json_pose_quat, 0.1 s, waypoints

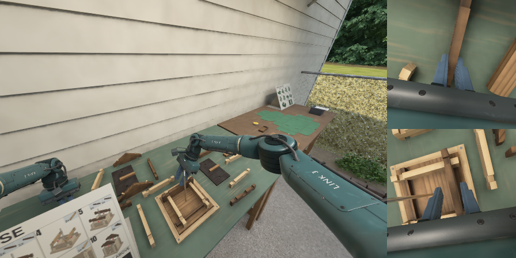R 528 6 97, -24 44 -86, 88 47 -1, 32. L 496 477 26, -22 -13 -97, -48 88 0, 13. Base. Head -7 30. Camera 119 -10 601, 86 -10 -49, -12 -99 0
{"right": {"position": [0.528, 0.006, 0.097], "rotation": [0.227, -0.499, -0.826, -0.131], "gripper": 0.032}, "left": {"position": [0.496, 0.477, 0.026], "rotation": [0.123, 0.248, -0.960, 0.033], "gripper": 0.013}, "base": [0.000, 0.000, 0.000], "head": [-0.119, 0.518]}

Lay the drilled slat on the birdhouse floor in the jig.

{"right": {"position": [0.531, -0.001, 0.100], "rotation": [0.222, -0.532, -0.805, -0.141]}, "left": {"position": [0.496, 0.472, 0.037], "rotation": [0.127, 0.251, -0.959, 0.032], "gripper": 0.000}}
